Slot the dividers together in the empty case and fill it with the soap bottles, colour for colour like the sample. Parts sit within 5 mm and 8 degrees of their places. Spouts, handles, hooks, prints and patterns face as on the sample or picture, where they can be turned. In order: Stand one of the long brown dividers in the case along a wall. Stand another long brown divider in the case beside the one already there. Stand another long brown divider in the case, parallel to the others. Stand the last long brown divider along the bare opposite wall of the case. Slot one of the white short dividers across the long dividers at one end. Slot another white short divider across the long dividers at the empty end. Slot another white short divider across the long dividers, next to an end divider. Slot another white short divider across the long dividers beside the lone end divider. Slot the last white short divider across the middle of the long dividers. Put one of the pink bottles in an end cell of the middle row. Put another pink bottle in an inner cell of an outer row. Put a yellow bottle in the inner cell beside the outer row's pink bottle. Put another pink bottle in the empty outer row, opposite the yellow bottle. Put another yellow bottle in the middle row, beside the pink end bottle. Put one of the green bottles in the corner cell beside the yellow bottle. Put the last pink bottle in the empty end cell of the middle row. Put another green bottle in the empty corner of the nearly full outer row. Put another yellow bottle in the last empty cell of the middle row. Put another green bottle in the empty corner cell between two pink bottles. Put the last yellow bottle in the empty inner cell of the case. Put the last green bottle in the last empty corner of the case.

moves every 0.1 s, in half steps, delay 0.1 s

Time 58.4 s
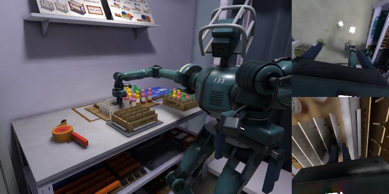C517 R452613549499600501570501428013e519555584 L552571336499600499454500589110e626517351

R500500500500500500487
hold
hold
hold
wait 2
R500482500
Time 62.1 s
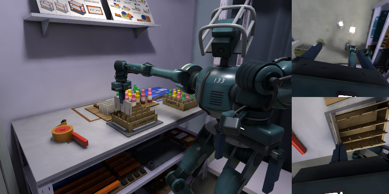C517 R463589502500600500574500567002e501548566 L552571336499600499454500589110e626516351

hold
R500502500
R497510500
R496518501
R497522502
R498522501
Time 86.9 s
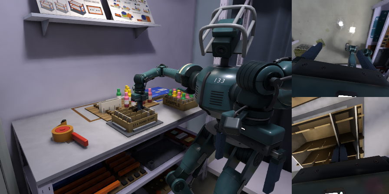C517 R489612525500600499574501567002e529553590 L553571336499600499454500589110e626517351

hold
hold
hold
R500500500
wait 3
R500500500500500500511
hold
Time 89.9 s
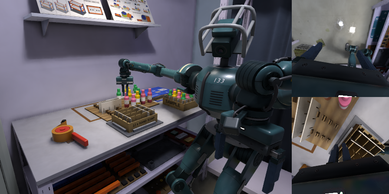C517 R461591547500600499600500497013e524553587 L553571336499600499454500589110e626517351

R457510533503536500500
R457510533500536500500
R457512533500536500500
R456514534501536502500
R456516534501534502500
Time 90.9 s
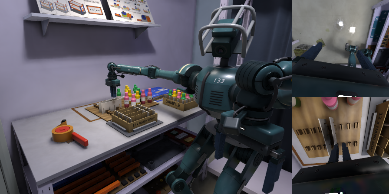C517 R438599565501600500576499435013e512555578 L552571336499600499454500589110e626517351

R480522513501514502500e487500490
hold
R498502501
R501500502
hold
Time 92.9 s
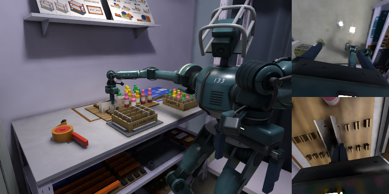C517 R435613569499600501570501429002e510557577 L553571336499600499454500589110e626517351

hold
R500484500
R500464500
R503444498500498500500
R505434491500494500500
R514438479500484500500
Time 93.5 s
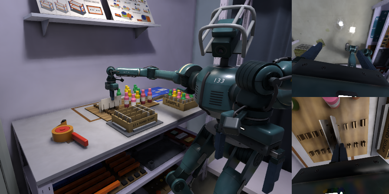C517 R435604568499600500571501429002e510556577 L552571336499600499454500589110e626517351

R523450464500474500500
R527462456500468500500
R527470454500464500500
R529474452499464498500
R529480452499464498500
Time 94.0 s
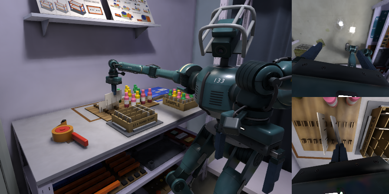C517 R442592558498600500587502451002e513554579 L553571336500600499454500589110e626517351

R529484452500464500500
R529486452500464500500
R529486452499466498500
R529488452499466498500
R529490452502464499500
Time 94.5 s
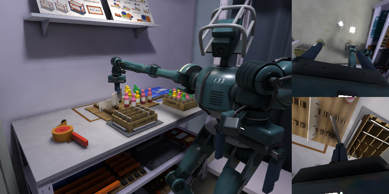C517 R450588544499600500599501483002e514553580 L553571336500600499454500589110e626517351

R527492454502464499500
R527494454499466498500
R529494452499464498500
R529496452500464500500
R529496452500464500500
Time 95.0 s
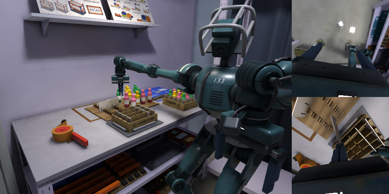C517 R458586531499600500598501518002e513553579 L553571336499600499454500589110e626517351

R529498452500466500500
R529500452500466500500
R529502452499464498500e489494489 Le500500500
R527502454499464498500
R525504458500468500500
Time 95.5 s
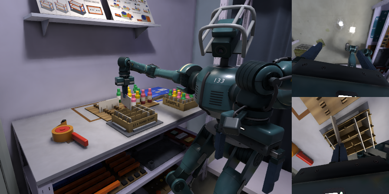C517 R466585518500600500587501550002e510553577 L553571336499600499454500589110e626517351

R525510460500470500500
R518514471500478500500
R511514481499486498500
R505510491
hold
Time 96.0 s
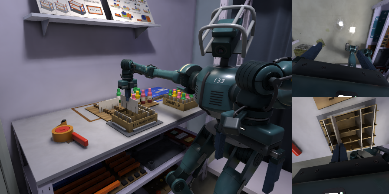C517 R471588510500600499574500567002e507553574 L553571336499600499454500589110e626517351

hold
hold
R495510504
R492518503503500500500
R494522502
R497524502
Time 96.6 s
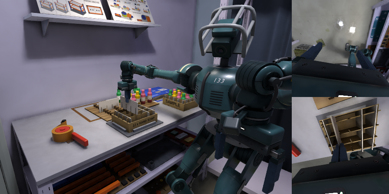C517 R471591510500600500574500567002e507554574 L553571336499600499454500589110e626517351

R500526503
R500526500
R500530500
R498532501
R498534501
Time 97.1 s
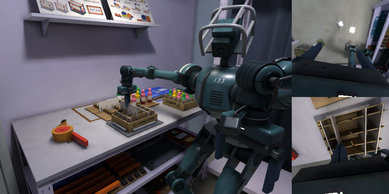C517 R470598510500600500574500567002e508555575 L553571336499600499454500589110e626517351

R499534498
R498540501
R498536501
R498540501
R498540501
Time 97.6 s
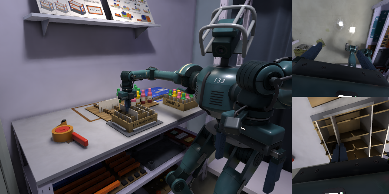C517 R471606510500600501574500567002e508557575 L553571336499600499454500589110e626517351

R498532501500502500500
R498524501
R498512501
R498512501
hold
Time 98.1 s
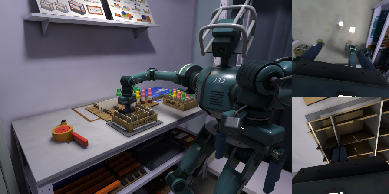C517 R470612510501600500574500567002e509558575 L553571336499600499454500589110e626517351

hold
R498502501500500500500
hold
hold
hold
R500500500
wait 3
R500500500500500500511
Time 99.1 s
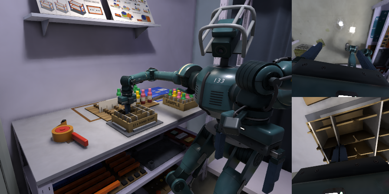C517 R470612510501600500574500567002e509558575 L553571336499600499454500589110e626517351

hold
hold
hold
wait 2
R498488501
R498474501503500500500
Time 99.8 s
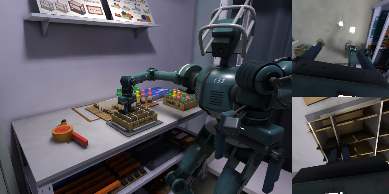C517 R470612510501600500574500567013e509558575 L553571336499600499454500589110e626517351

R497448502501502502500
R495428509500506500500
R486428524500516500500
R477444538500526500500
R471462548500534500500
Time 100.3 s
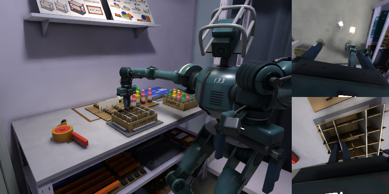C517 R468598513500600501578500562013e508556575 L553571336499600499454500589110e626517351

R468474550500536500500
R466482551500536500500
R466488551500534500500
R466494551500534500500
R468498550500536500500
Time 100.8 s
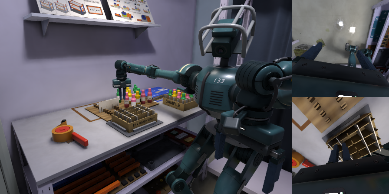C517 R459591527500600500594500534013e511554578 L553571336499600499454500589110e626517351

R468500550500536500500
R466502551501536502500
R468504553501536502500
R468506553500536500500
R466508551500534500500
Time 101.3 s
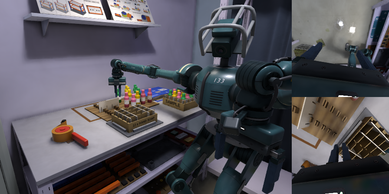C517 R450591541500600500600500500013e513554579 L553571336499600499454500589110e626517351

R467510548500534500500
R465510550501536502500
R466512551501536502500
R468514550500534500500
R466516551500534500500
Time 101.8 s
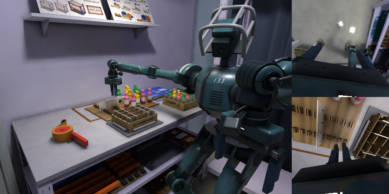C517 R441593555500600500594500466013e511555578 L553571336499600499454500589110e626517351

R466518551501536502500
R467520548501536502500
R468522547502532499500
R470524543500530500500
R479524531501522502500
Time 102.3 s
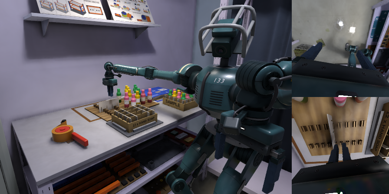C517 R432598569501600500578499437013e506556572 L553571336499600499454500589110e626517351

R487520520501514502500
R493512510
hold
hold
hold
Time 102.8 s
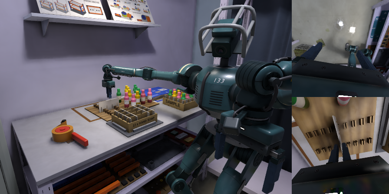C517 R428603574500600500570500428013e503556569 L553571336499600499454500589110e626517351

R499514498
R499526498501500502500e506498508
R499534498e508502507
R498534501
R498532501
